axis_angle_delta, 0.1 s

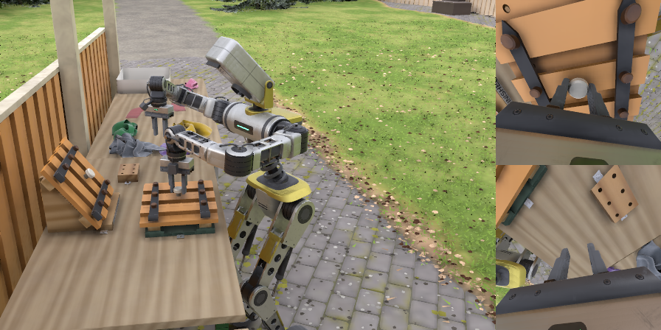R 289 -340 193, 0 0 -100, 52 -86 0, 34. L 404 1 90, 0 0 -100, -60 80 0, 35. Base. Camera 1168 1409 818, -56 -74 -37, -80 61 1

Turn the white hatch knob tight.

right position: 0.0 0.0 0.0
left position: 0.1 -0.1 0.1; rotation: 0.00 0.00 -1.00 25.5; gripper: 2.9
base: 0.0 0.0 0.0
